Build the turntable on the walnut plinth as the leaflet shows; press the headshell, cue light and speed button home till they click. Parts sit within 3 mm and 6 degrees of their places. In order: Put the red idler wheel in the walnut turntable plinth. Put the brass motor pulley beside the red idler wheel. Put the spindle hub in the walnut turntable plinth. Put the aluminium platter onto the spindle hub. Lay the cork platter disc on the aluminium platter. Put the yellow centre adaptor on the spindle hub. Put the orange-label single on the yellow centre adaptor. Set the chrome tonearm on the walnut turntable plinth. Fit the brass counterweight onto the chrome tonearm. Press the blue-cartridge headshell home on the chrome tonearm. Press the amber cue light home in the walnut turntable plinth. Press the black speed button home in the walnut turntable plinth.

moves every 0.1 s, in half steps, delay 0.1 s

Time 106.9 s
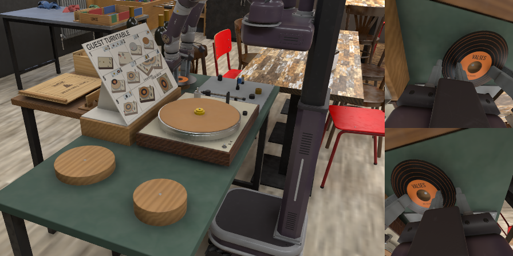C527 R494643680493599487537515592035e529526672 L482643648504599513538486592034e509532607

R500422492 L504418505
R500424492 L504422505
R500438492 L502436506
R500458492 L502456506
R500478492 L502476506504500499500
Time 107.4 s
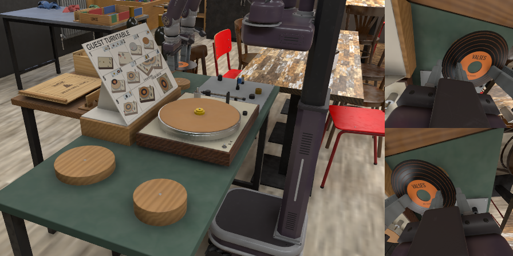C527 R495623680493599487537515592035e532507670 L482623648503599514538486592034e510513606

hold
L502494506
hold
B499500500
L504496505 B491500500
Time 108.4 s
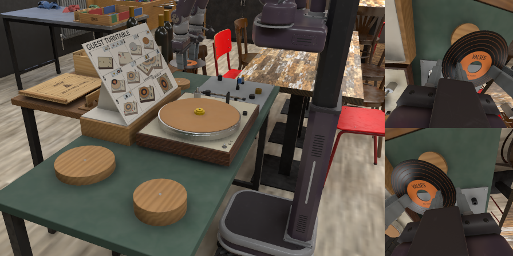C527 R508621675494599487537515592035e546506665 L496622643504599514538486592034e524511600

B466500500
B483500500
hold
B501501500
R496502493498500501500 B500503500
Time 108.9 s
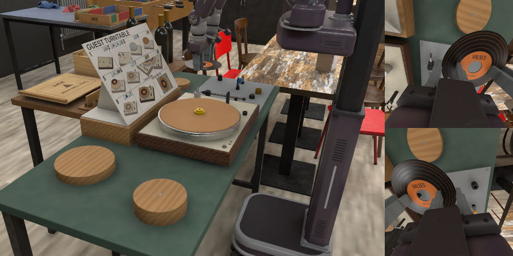C527 R522621669494599487537515592035e559507659 L510622637504599514537486592034e537513595

B499505500
B498506500
B497507500
B497508500
B497509500
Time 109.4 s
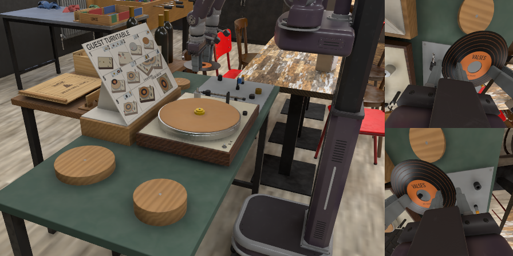C527 R522621666493599487537514592035e559506656 L510621634504599514537486592034e537512592

B497510500
B497510500
B497510500
B497510500
B497509500
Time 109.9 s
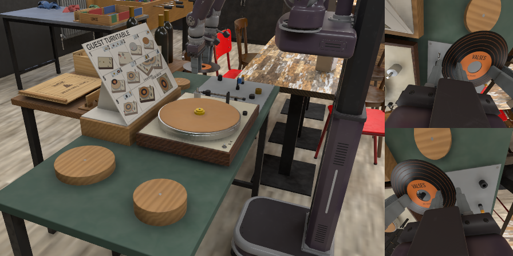C527 R521621661493599487537515592035e559506651 L509622629504599514537486592034e537512587

B497508500
B497507500
B498506500
B498505500
B499504500
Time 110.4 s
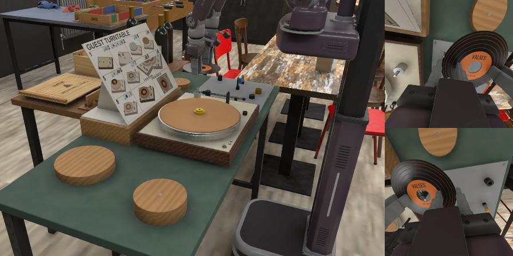C527 R521621656493599487537514592035e558506646 L509622625504599514537486592034e537512582

hold
B499502500
B497506500
B495515500
B492524500
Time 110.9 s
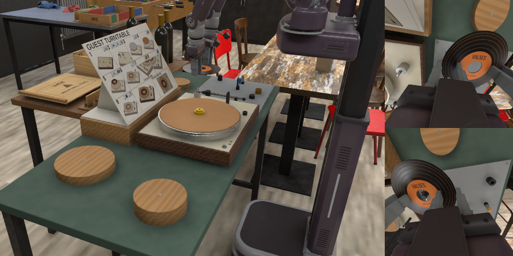C527 R521621654493599487537515592035e558506642 L509622622504599514537486592034e537512578

B489533500
B487540500
B484547500
B482553500
B480558500
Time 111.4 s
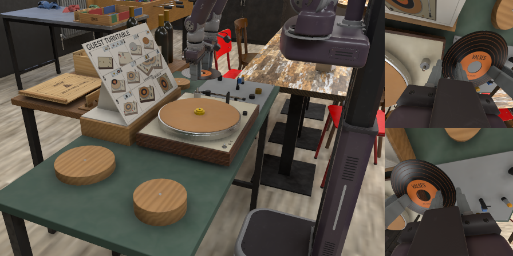C527 R520621634493599487537515592035e557506624 L507622602504599514537486592034e536512560

B479561500
B478565500
B478565500
B478564500
B478563500
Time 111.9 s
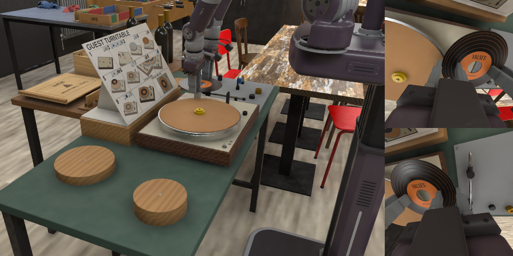C527 R518621598493599487537514592035e556506589 L506622567504599514537486592034e534512524

B479560500
B481557501
B483552501
B485546500
B487538500
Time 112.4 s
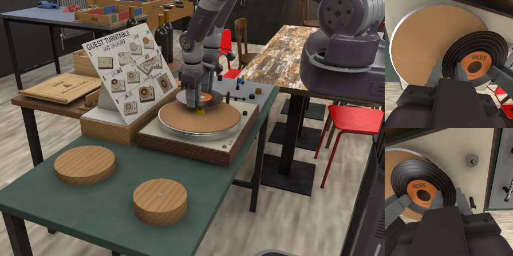C527 R516621562493599487537514592035e554506550 L504622530504599514537485592034e532512486

B489530500
B492522500
B496513500
hold
hold
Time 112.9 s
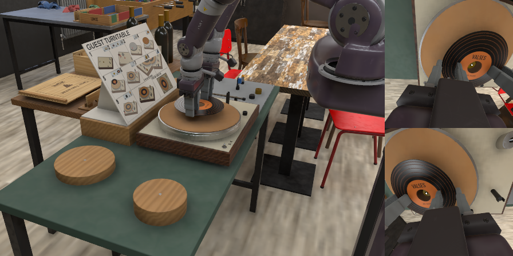C527 R516621548493599487537514592035e553506539 L503622517504599514537485592034e532512475

hold
hold
hold
hold
hold
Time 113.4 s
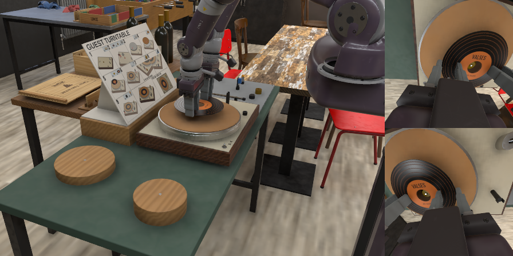C527 R516621549493599487537515592035e553506539 L503622517504599514537486592034e532512475

hold
hold
hold
hold
R503506491 L506504505
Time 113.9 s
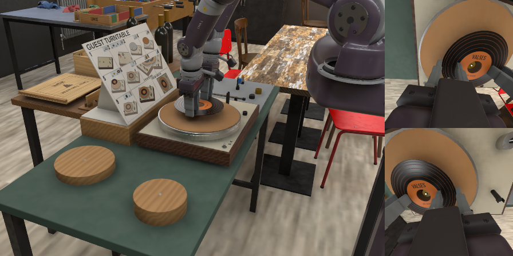C527 R516621549493599487537515592035e553506539 L503622517504599514537486592034e532512475

R505516490 L507514504
R503520491 L506518505
R502518491 L504516505
R500510492
L504500505
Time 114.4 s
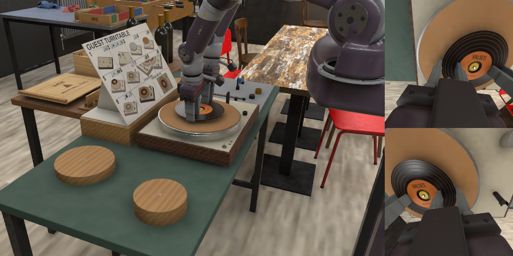C527 R517625549493599487537515592035e553509540 L504626517504599514537486592034e531515475

hold
hold
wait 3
R501500489 L501496504
R501502489 L501498504
hold
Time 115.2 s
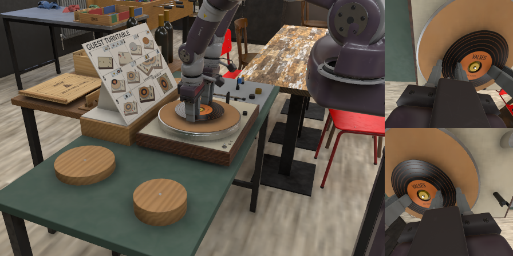C527 R516626549493599487537515592035e553510540 L504626517504599514537486592034e531516475

R500502492 L502500506
hold
R500502492 L504498505
L504498505
R502502491 L504500505
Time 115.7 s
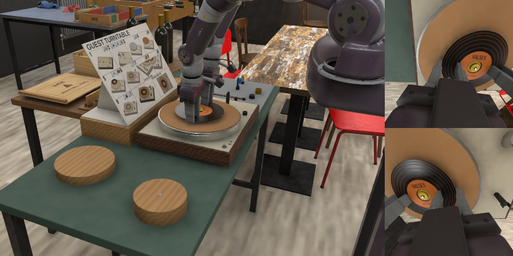C527 R516627549493599487537515592035e552511540 L504627517504599514537486592034e531517475

R502504491 L502502506
R500504492 L502504506
R500502492
hold
hold
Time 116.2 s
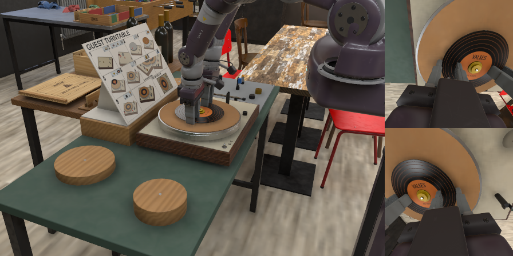C527 R516628549493599487537515592035e552511540 L504629517504599514537486592034e531518476

hold
R503500495 L500496500
R504500501 L499496496
R506498505 L498496492
R507496508 L497496489
R507490508 L498490488
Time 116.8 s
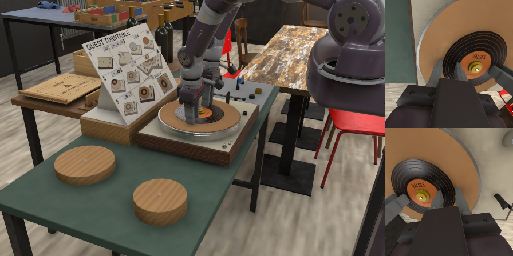C527 R517628549493599486537515592032e553512541 L504628516504599515537485591032e531517475

R504484505 L499484490
hold
L501496496
R501498498
hold
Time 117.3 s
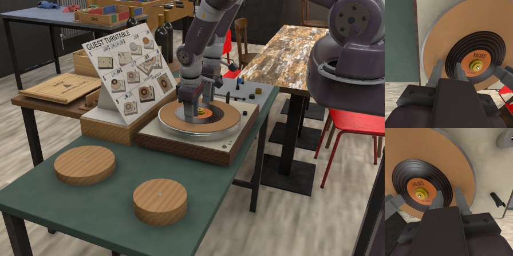C527 R518626551493599486537516592032e553510542 L503626515504599515537484591032e530515474

R503494495500500500510 L501496496
R506482486502500499500 L501482483500498500500
R509470468504500499500 L500470465498494501500
R515470439506500498500 L499470434498490501500
R521478416507500496500 L498476409498488499500
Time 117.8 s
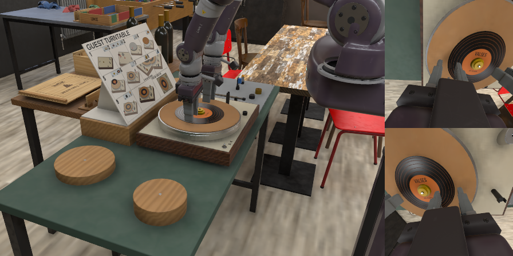C527 R519623548493599487537514592042e554506539 L503623511503599515535485592032e530511472

R524488405509500495500 L494480397496488499500
R525496403509498495500 L493482395496486499500
R524500407507500496500 L496482397496486499500
R524500413507500496500 L498482396494486500500
R521500425506500498500 L498482396494486500500
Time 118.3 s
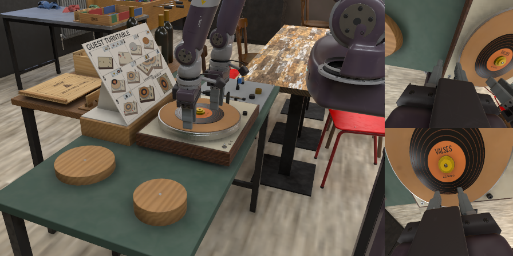C527 R524620524497600495537506593042e551499521 L501618485502599513524487596032e526499459

R517500438504500499500 L496480397496486499500
R514500456503500497500 L496480397496486499500
R510500470 L495482395494484500500
R506500484 L496484397494484500500
R503498495500500500500 L497482399494486502500
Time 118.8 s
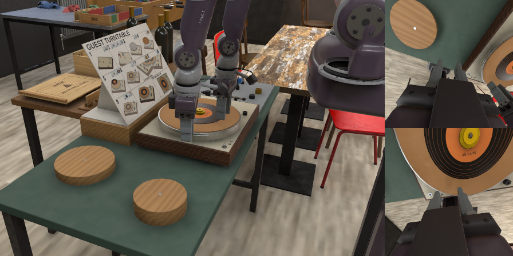C527 R529621508499600500538500593042e549497508 L499613456501600510510490599032e523491441

L497482399494486502500
L498482396496486499500
L498482396496486499500
L498482396494486500500
L498482396494486500500
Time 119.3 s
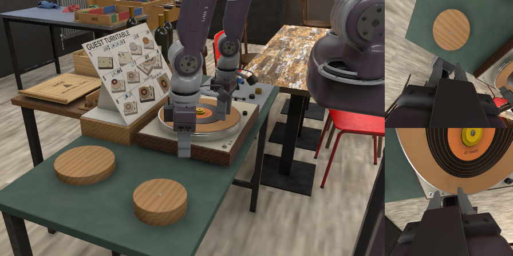C527 R529621508499600500538500593042e549497508 L497608426499600507495493600032e522485419

L496482397494486500500
L495482401494486500500
L496482405494486500500
L496484418494488500500
L499488434496490499500
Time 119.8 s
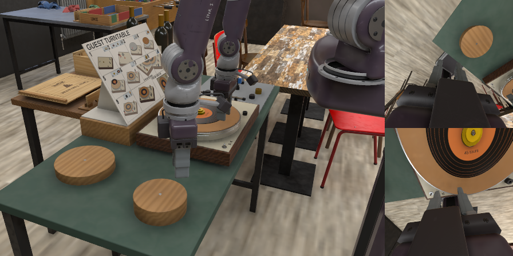C527 R529621508499600500538500593042e549497508 L496604401499600503483497599032e524482405

L498490451
L500492465498496501500
L501494483
hold
hold
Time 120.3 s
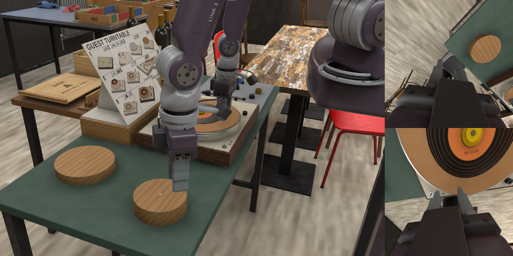C527 R529621508499600500538500593042e549497508 L495602389499600502478498598032e526482398

hold
L502498499498500501500
R502500501
R503500503 L502498501
hold
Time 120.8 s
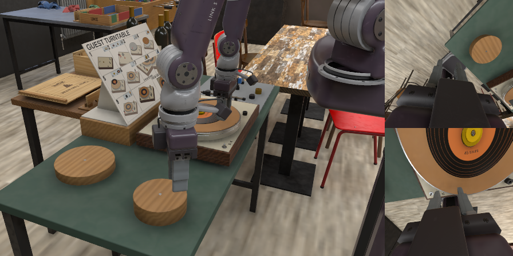C527 R529621508499600500538500593042e549497508 L495602389498600501478499598032e526482398

hold
hold
B501498500
B504493500
B508484500
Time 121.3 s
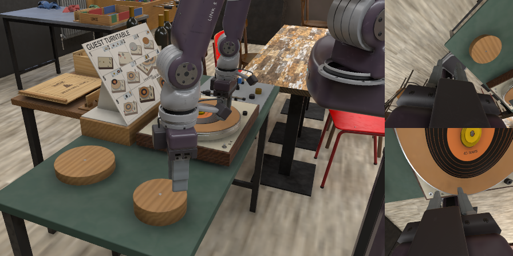C527 R529621508499600500538500593042e549497508 L495602389498600501478499598032e526482399

B511476499
B515468499
R504500507 B519461499
B523454499
B525449499
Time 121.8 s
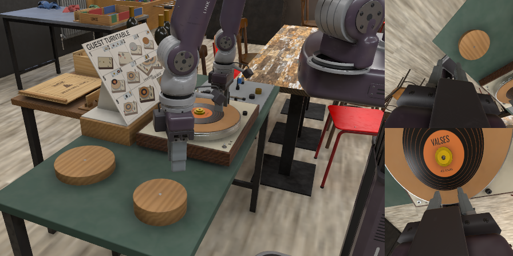C527 R528621527499600500538500593042e548497525 L494602408498600501478499598032e524482415

B526445499
B528440499
B529440499
B531438499
B530438498
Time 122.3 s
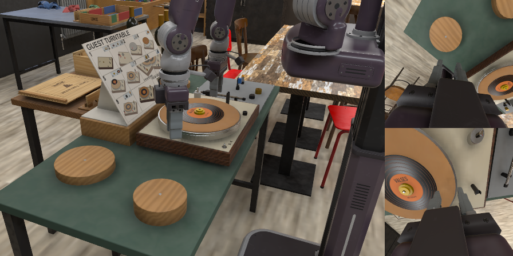C527 R525621563499600500538500592042e546497558 L491601444498600501479499598032e522482449

B529439498
B529441499
B526446499
B524450499
B522455499
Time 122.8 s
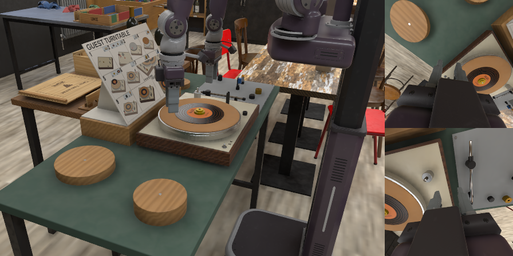C527 R523621601499600500539501592042e544497601 L488601483498600500479499598032e519482492

B519462499
B515469499
B511476500
B507485500
B503493500
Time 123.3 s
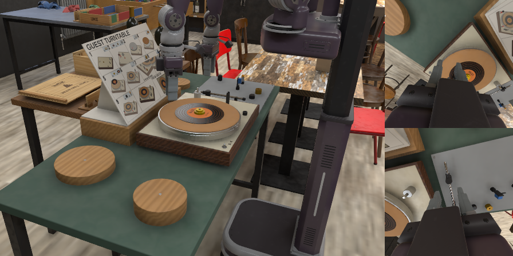C527 R522621619499600500539501592042e543497616 L487601500498600500479499598032e518482507

hold
hold
hold
hold
hold
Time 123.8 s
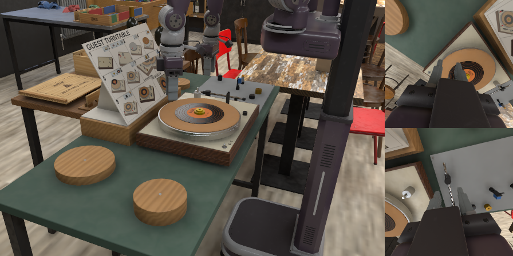C527 R522621618499600500539500592042e543497618 L487602500498600501479499598032e517482509

hold
hold
hold
R502520499
R500542500
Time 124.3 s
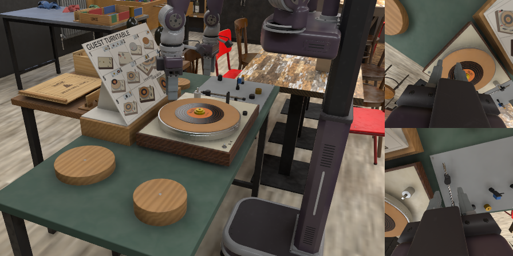C527 R522623619499600500539500592042e542499618 L487602500498600501479499598032e517482509

R500560500500498500500
R500568500
R501570498
R501564498
R502552499
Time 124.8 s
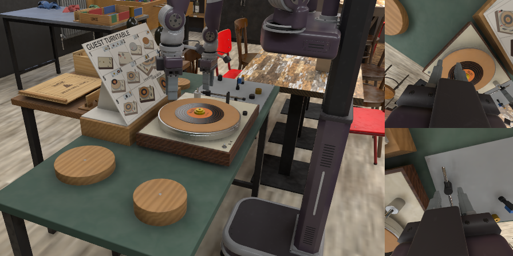C527 R521641618500600500538500592042e537516618 L487602500498600501479499598032e517482509

R502538501
R502520501
R502506501
hold
hold
hold
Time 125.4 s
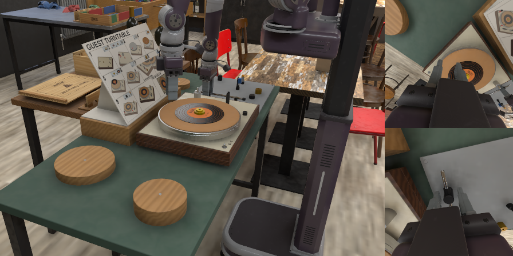C527 R521646618499600500538500592042e537521618 L487602500498600501479499598032e517482509

R502498501500498500460
R502498501500498500460
R502498501501500502469
hold
hold
hold
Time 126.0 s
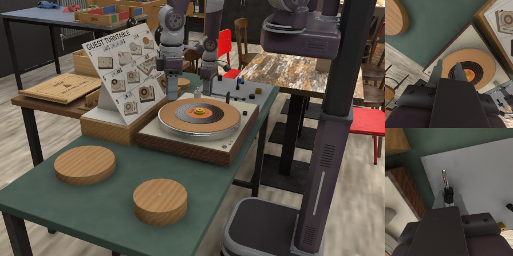C527 R521646618499600500537500593024e537521618 L486602500499600501479499598032e517482509

R502474501
R501446498
R495424483
R487414462499500498500
R479416444
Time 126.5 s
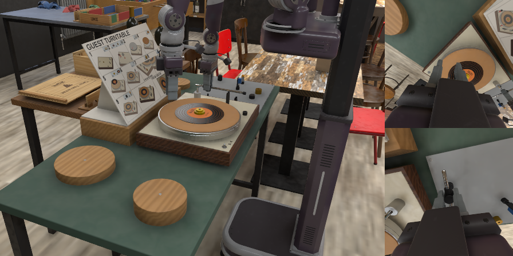C527 R520636617498600500538500593024e538512616 L487602500499600501479499598032e517482510

R473424431
R471444423
R467464418
R471482423
R477494436
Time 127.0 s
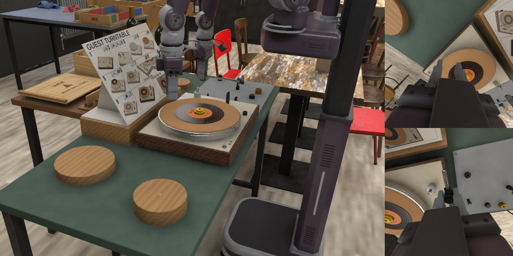C527 R512619596499600501538500593024e542499600 L487602500498600501479499598032e517482510

R484504455
R492512475
R497508490
hold
hold
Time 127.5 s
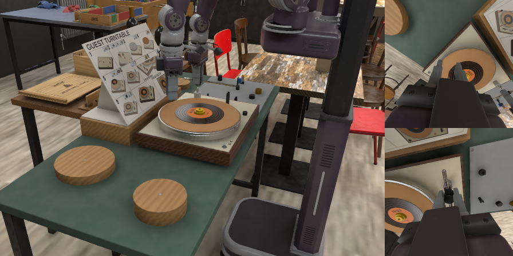C527 R509621587499600500538500593024e541502596 L487602500498600501479499598032e517482510

hold
hold
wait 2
R504506499
R503514497500498500500
R501516498
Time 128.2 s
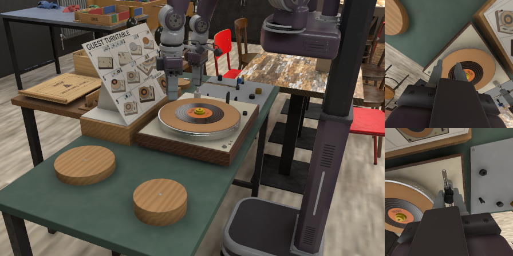C527 R509622587499600500537500593024e541503596 L487602500498600501479499598032e517482510

R502514499
hold
hold
hold
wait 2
R502508501
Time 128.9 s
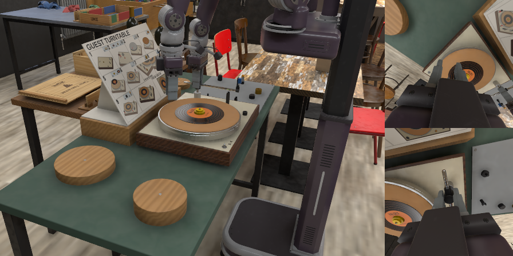C527 R509624587499600500537500593024e540506596 L487602500498600501479499598032e517482510

R502518501
R502518501
R502514501
R502508499
hold
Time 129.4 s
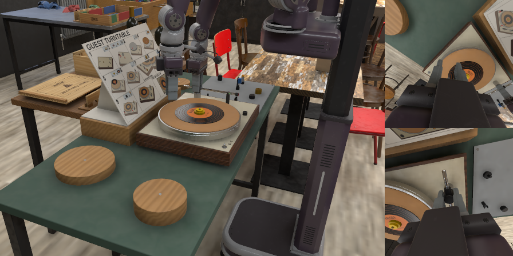C527 R509628587499600500537500593024e539509596 L487602500498600501479499598032e517482510

R504500501
hold
hold
hold
R504502501500500500513
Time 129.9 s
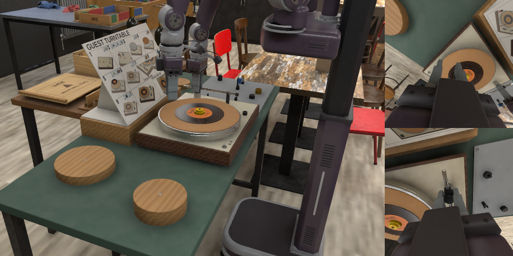C527 R509628587499600500537500593024e539510595 L487602500499600501479499598032e517482510

hold
hold
hold
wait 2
R502472501500500500511
R505446503
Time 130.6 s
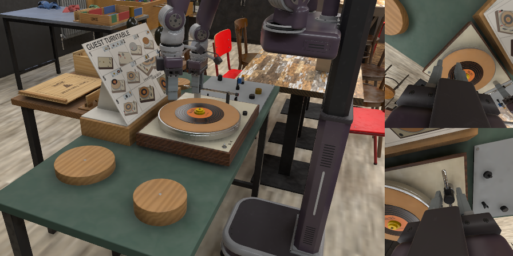C527 R509629587499600500537500593037e539510595 L487602500498600501479499598032e517482510

R522442512497496490500
R543456525493490477500
R557474535491486469500
R560490538492486467500
R562494538492486467500
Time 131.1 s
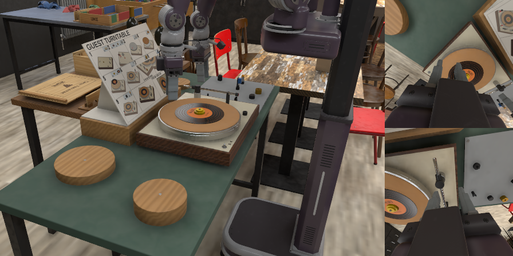C527 R517618591513599497531499595048e541500601 L487602500498600501479499598032e517482510

R564494539492484467500
R566494539492484465500
R567494540492484465500
R570494546493482469500
R574496551496478474500
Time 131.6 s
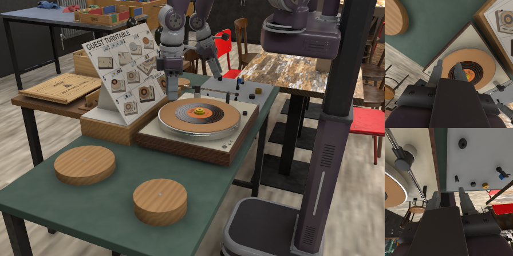C527 R533616601543590493516500599048e539503609 L487602500498600501479499598032e517482509

R582500557501474481500
R591506565504470484500
R593522566504468486500
R587536566503468489500
R584544562503468489500
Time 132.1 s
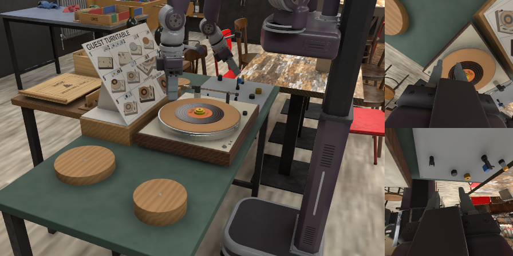C527 R555619617558581506492499600048e539506614 L487602500498600501479499598032e517482509

R584548562503468489500
R581546561503470491500
R578544558503472491500
R567538549504474493500
R554532540503478495500
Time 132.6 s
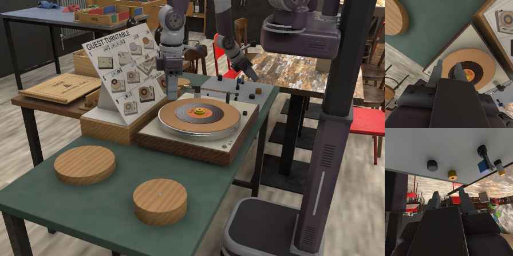C527 R578632635563574525463500593048e539523621 L487602500498600501479499598032e517482509

R540526530503484495500
R524520518501490498500
R513512509
hold
R504500501
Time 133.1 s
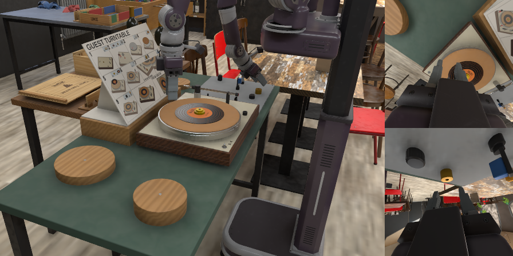C527 R585638641562572532454500589048e541529623 L487602500498600501479499598032e517482509

hold
hold
hold
R501520502
R498540501
